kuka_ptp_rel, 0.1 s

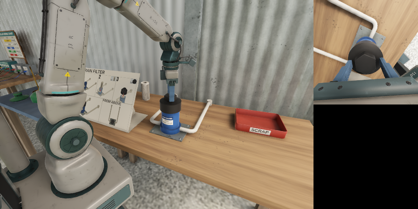R joints -5 12 -6 112 3 55 40, 490 -1 189, 1 1 -100, -67 -74 -1, 69. Torso joints 465. Base. Camera 16 -425 457, 60 66 -44, 73 -69 -4

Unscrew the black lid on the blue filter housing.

; hold
